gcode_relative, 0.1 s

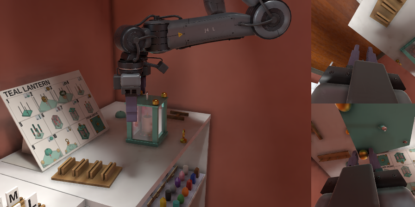R 276 -167 187, 1 0 -100, 29 96 1, 32. L 201 290 244, 0 0 -100, 22 -98 0, 24. Base. Camera 14 1056 522, 15 -94 -30, -99 -16 0

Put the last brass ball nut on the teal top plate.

T1 G91 G1 X0.0 Y-0.1 Z1.9 A-0.1 B0.0 C2.9 S39.1
